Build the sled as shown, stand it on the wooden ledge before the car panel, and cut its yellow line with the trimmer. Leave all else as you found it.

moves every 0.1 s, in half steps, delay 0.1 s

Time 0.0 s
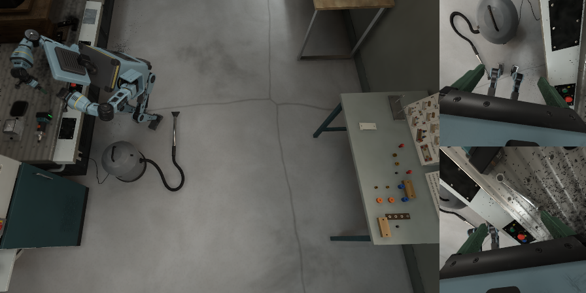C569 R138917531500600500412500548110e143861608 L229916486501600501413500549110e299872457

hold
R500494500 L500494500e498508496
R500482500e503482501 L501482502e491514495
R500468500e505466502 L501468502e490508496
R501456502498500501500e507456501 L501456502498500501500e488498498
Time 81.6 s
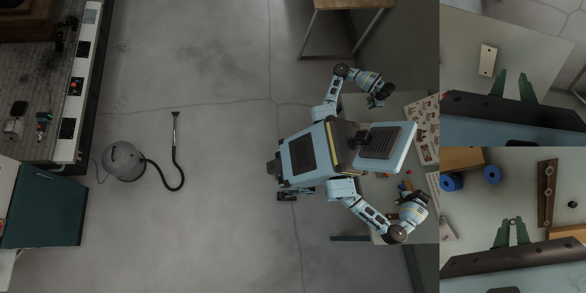C569 R787932316500600499508499400014e731869263 L761907481500600500497500600027e700867526

R500488601500518500500
R500490600500516500500
R500488600502518499500e543484569
R498488600502518499500
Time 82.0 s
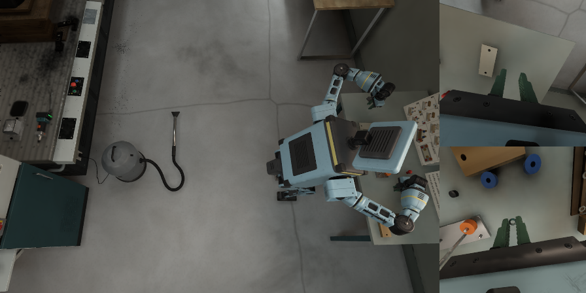C569 R787930338500600499495499400014e742867276 L761907481500600500497500600027e700867526

R499490598500516500500
R500502589500516500500
R501512575502514499500
R500510543502508499500
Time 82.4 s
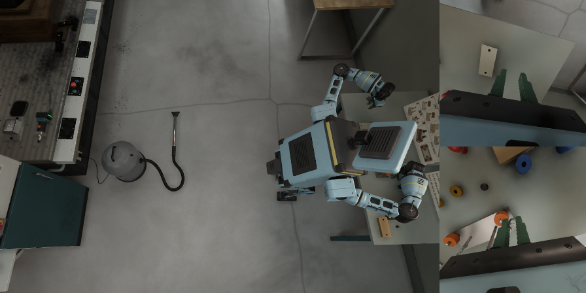C569 R787928360500600499481499402014e751865292 L761907481500600500497500600027e700867526

R499504513
hold
hold
hold
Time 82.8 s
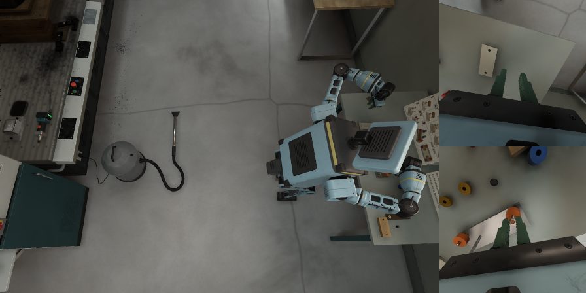C569 R787930365501600500478500402014e753866296 L761907481500600500497500600027e700867526

hold
R499508498
R499516498501500502500
R499518498e502500499
R500514500
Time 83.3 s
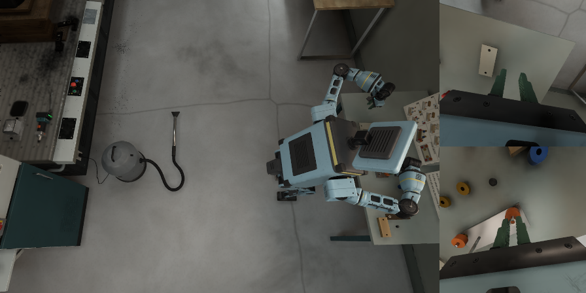C569 R786931365500600500478500402014e753867296 L761907481500600500497500600027e700867526

R501510502
R500510500
R500512500
R502512499
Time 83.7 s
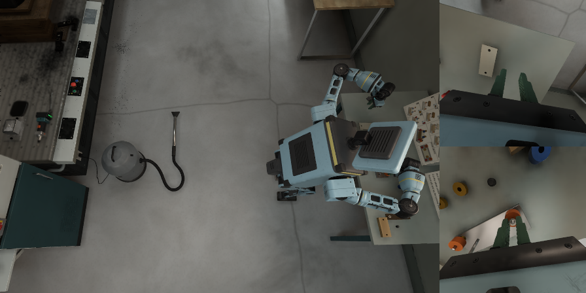C569 R786934365500600500478500402014e753867296 L761907481500600500497500600027e700867526

R500506500
hold
hold
hold
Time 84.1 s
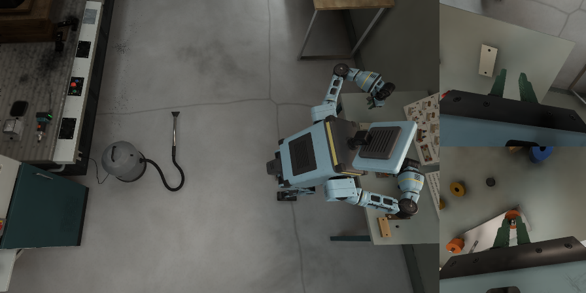C569 R786935365500600500478500402014e753868296 L761907481500600500497500600027e700867526

R500500500500500500511
hold
hold
hold
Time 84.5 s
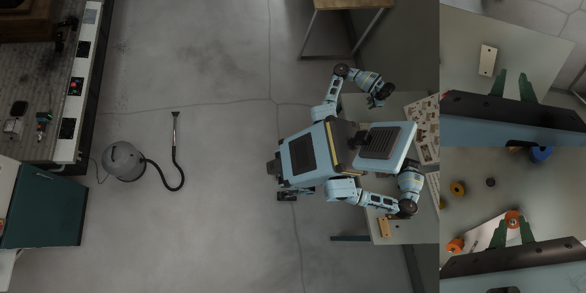C569 R786935365500600500478500402025e753868296 L761907481500600500497500600027e700867526

R500488500
R500468500
R504460479500498500500
R510470444500494500500
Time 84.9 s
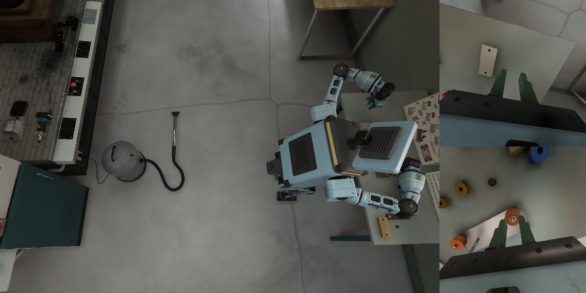C569 R787931365500600500478500402025e753866296 L761907481500600500497500600027e700867526

R512484417500492500505
R513498404500490500500e468500433
R515506399500490500500e463502431
R516506401500490500500e463508437
